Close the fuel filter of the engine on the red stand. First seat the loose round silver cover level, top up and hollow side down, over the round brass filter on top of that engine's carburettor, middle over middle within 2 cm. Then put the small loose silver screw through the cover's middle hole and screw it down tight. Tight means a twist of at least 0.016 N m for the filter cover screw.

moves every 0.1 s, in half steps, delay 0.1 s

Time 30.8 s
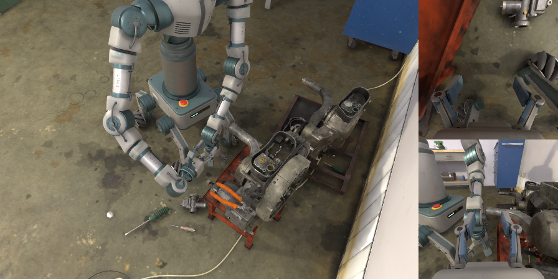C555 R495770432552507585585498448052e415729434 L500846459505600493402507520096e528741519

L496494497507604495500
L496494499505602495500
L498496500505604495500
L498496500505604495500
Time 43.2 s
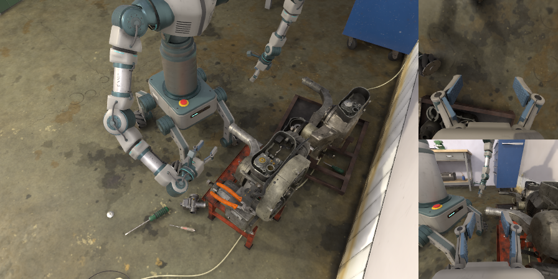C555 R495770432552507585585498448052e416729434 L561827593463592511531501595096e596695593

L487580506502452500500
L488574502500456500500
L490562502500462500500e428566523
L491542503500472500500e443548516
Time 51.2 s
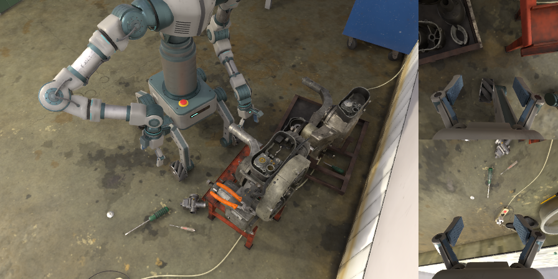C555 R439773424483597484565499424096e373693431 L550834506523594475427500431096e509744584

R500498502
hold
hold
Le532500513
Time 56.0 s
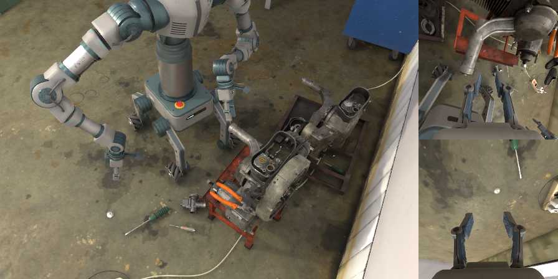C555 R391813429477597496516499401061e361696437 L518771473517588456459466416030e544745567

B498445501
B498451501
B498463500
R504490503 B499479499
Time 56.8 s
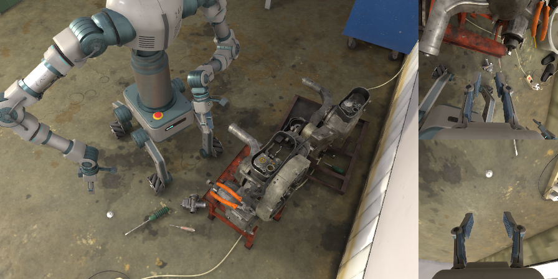C555 R370814414477597496515500401061e337695422 L496771459517588457459466415030e521744552

hold
hold
hold
hold
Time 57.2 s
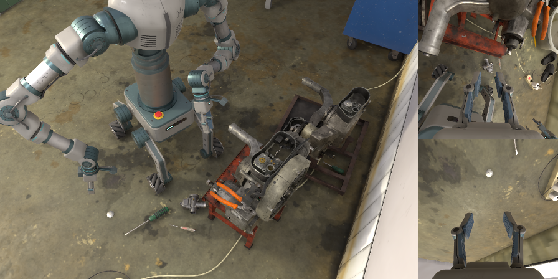C555 R369814414477597496515500401061e337695422 L496771458517588457459467415030e521745552

hold
hold
R500500502 L500500502e488506502
R497510506e499516504 L497514504e455522513
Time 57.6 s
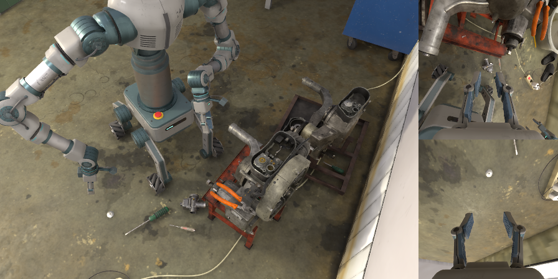C555 R369814414477597496516500401061e337696422 L496771458517588457459467415030e520745552

R495526507502500502500e497532506 L495530505502500502500e426542523
R495542507e499546504 L497544506e415550525
R497550506e501554504 L497552504e415548523
R499548504500500500500e501552504 L498550502e423542516
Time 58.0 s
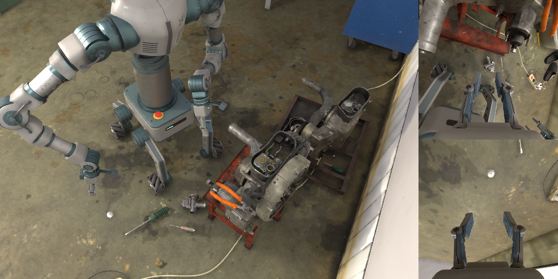C555 R368822415476597498516501401061e337702423 L495780459516589458459467415030e507752556

R500542502e502546502 L498542502e434538510
R500536498e502542498 L500536500e441534505
R500534498e500540498 L500534500e441532503
R502534498e500540498 L500532500e433528500
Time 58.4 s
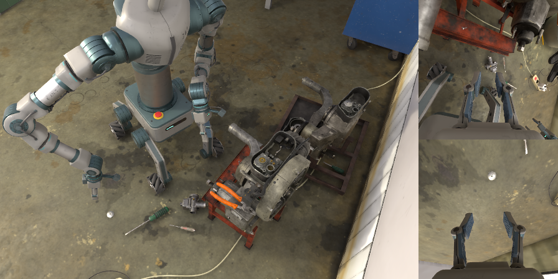C555 R368832416476597498516502401061e337712423 L495790459516589458459467415030e493760560

R503526496498500498500e499534496 L502524498498502498500e426524495
R505512493496500497500e498520498 L503508496e428510493
R505500495e500508502 L503496496496500497500e453498493
hold
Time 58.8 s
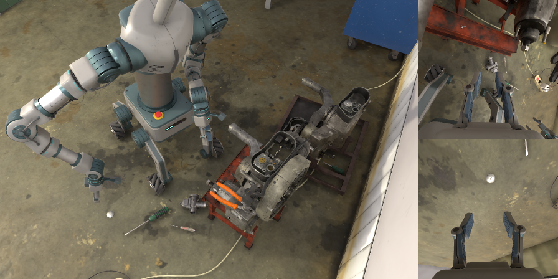C555 R369837414478597497516500401061e337718422 L496794458517589457458467415030e478765560

hold
R498498502
R498498502500500500497
R500504502
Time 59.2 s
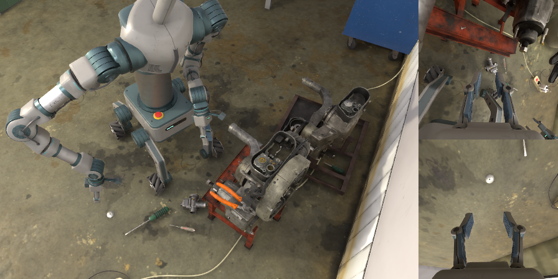C555 R369837414478597496516500401061e337718422 L496794458518588456458466416030e475764560

R502514502500500500494
R502530500
R502546500
R504560501
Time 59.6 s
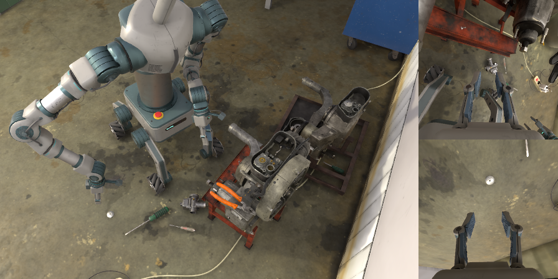C555 R369843414478597497516500401055e338722424 L496794458518588456458466415030e476764560

R506572499500500500496
R506576499
R506578499498500500497
R506576499
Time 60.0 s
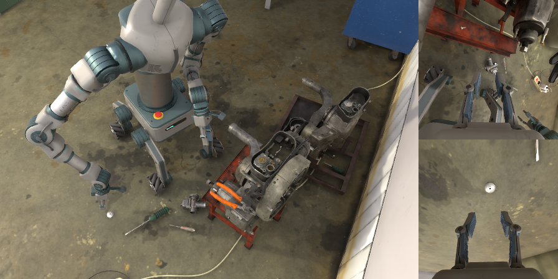C555 R370859413478597497515501401049e343736430 L496794458518588456458467415030e476764560

R506576501
R504570501
R504560499
R504544499
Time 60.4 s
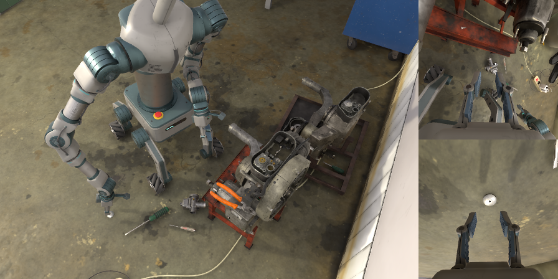C555 R371876413478597497515500401048e354750435 L496794458518588456458467415030e475764560

R502526500
R502512500
hold
hold
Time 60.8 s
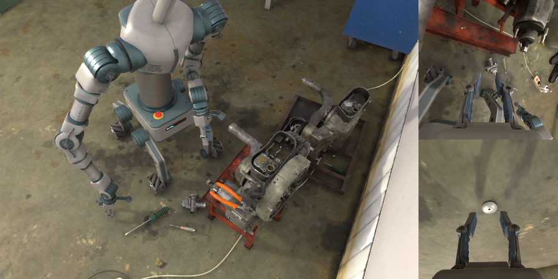C555 R372882413478597496515500401048e361755436 L496794458518588456458466415030e475764560

hold
hold
hold
R498498500
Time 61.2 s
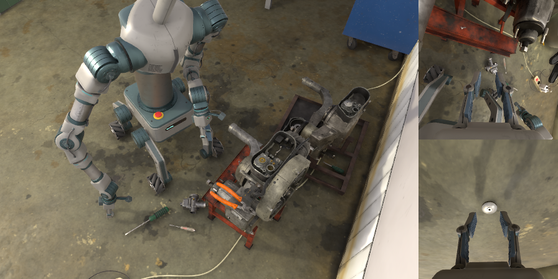C555 R372882413478597496515499401048e361756436 L496794458518588456458466415030e475764560

hold
hold
R498500498500500500497
R498506498
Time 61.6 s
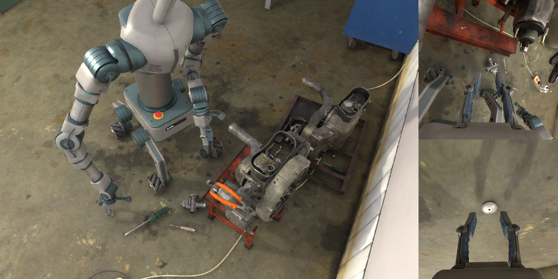C555 R372882413478597496515500401048e361756436 L496794458518588456458466415030e475764560

R496512497
R496516497502500502500
R496516497
R498514498500500500500
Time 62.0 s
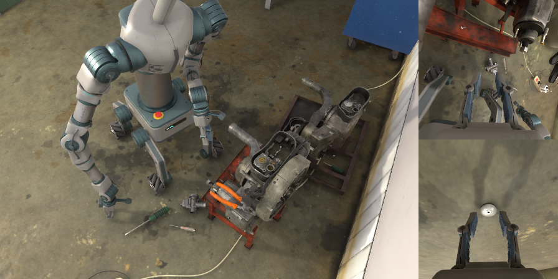C555 R371886412477597497515501401045e365758436 L496794458518588456458467415030e476764560

R496510499
R498508500
R498504500
hold
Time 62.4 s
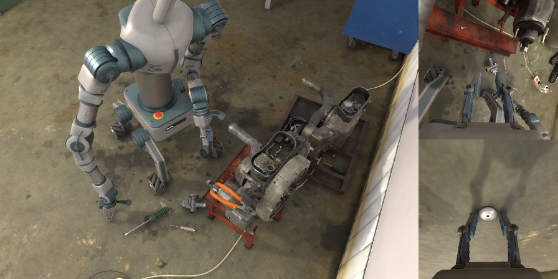C555 R370889411478597497515501401045e370760436 L496794458518588456458466415030e475764560

R498498502
hold
hold
R500498502500500500488
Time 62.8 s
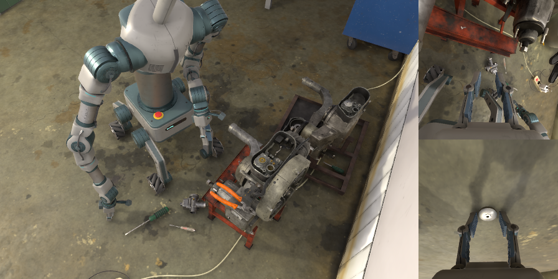C555 R370889411478597497515500401045e370761437 L496794458518588456458466415030e475764560

hold
hold
hold
hold
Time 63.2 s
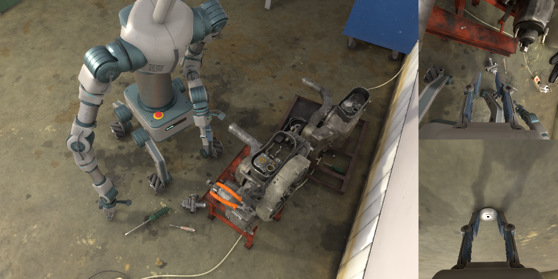C555 R370889411478598496515500401036e370761437 L496794458517588456458466415030e475764560

R498500502500500502496
hold
hold
R500498502
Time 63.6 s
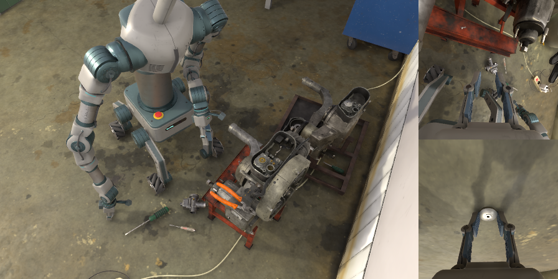C555 R370889411478597496515500401036e370761437 L496794458517588456458466415030e475764560

R503490496500500500500e511494496 L500486498e501494494
R505474491e513478494 L503468496e503482492
R508454489498500500500e507462497 L502452498498500498500e503472492
R505442497498500500500e492452499 L502446500e501466494
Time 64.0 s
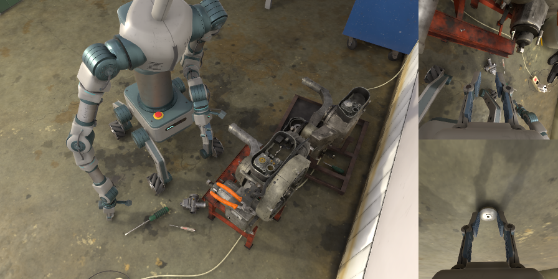C555 R371886410478598496515499401036e371759436 L496789457518588456458466416030e476763559

R500444500e492450499 L502446502e501466492
R500450502e500456500 L500452502e501466494
R497454504e506460503 L500458502e503466496
R497454504e508460503 L500460502e503466496
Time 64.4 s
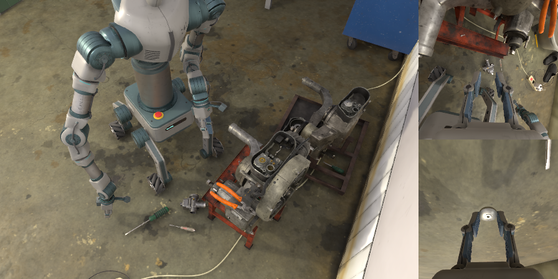C555 R372875409478598495515498401036e369748436 L496778457518588456458466416030e476755558

R497456506502500500500e512462504 L499460504e502464498
R495464509e521466507 L499466504500500502500e504464501
R494476513502500502500e531478511 L497480506502500502500e504468501
R494488511 L497496506
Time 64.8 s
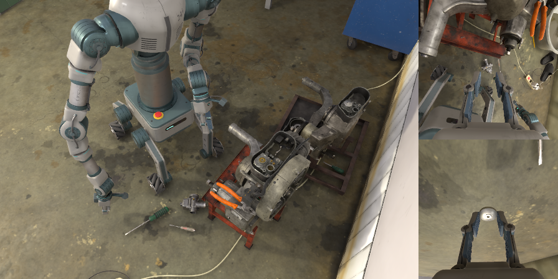C555 R371867411478598496515499401036e371739437 L496771458518588456458466416030e476747558

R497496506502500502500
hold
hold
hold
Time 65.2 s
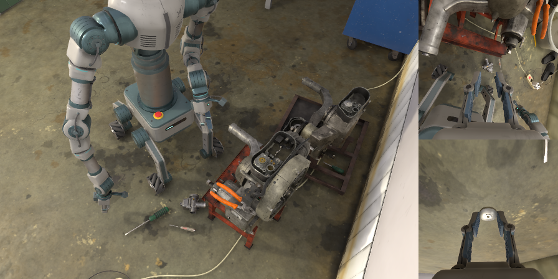C555 R370867412477597497515501401036e374739438 L496771458518588457458467415030e477745559

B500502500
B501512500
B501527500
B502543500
